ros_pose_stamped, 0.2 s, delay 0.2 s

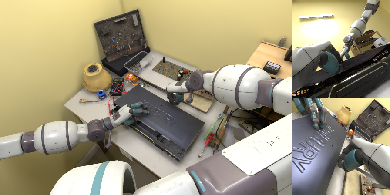R 623 -444 796, 0 0 -100, 74 68 0, 0, tips 21 50 153, 30 65 155, 6 63 154. L 557 -279 834, 19 -87 -44, -19 41 -89, 0, tips 25 -47 153, 28 -66 155, 5 -66 153. Camera 67 -283 1589, 61 -1 -79, -14 -99 -9
right_pose: {position: {x: 0.6234, y: -0.4442, z: 0.7957}, orientation: {x: -0.403, y: -0.915, z: 0.001, w: 0.000}}
right_gripper: {position: 0.0000}
right_thumb: {thumb_x: 0.0207, thumb_y: 0.0500, thumb_z: 0.1525}
right_index: {index_x: 0.0301, index_y: 0.0649, index_z: 0.1545}
right_middle: {middle_x: 0.0056, middle_y: 0.0634, middle_z: 0.1539}
left_pose: {position: {x: 0.5565, y: -0.2788, z: 0.8341}, orientation: {x: -0.134, y: 0.839, z: -0.526, w: 0.031}}
left_gripper: {position: 0.0000}
left_thumb: {thumb_x: 0.0254, thumb_y: -0.0468, thumb_z: 0.1535}
left_index: {index_x: 0.0285, index_y: -0.0656, index_z: 0.1547}
left_middle: {middle_x: 0.0052, middle_y: -0.0659, middle_z: 0.1531}

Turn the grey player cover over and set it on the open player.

right_pose: {position: {x: 0.6217, y: -0.4421, z: 0.7972}, orientation: {x: -0.403, y: -0.915, z: 0.001, w: 0.000}}
right_gripper: {position: 0.0006}
right_thumb: {thumb_x: 0.0213, thumb_y: 0.0517, thumb_z: 0.1515}
right_index: {index_x: 0.0296, index_y: 0.0631, index_z: 0.1536}
right_middle: {middle_x: 0.0057, middle_y: 0.0634, middle_z: 0.1539}
left_pose: {position: {x: 0.5537, y: -0.2790, z: 0.8347}, orientation: {x: -0.135, y: 0.842, z: -0.522, w: 0.028}}
left_gripper: {position: 0.0006}
left_thumb: {thumb_x: 0.0324, thumb_y: -0.0698, thumb_z: 0.1445}
left_index: {index_x: 0.0295, index_y: -0.0516, index_z: 0.1487}
left_middle: {middle_x: 0.0062, middle_y: -0.0619, middle_z: 0.1511}
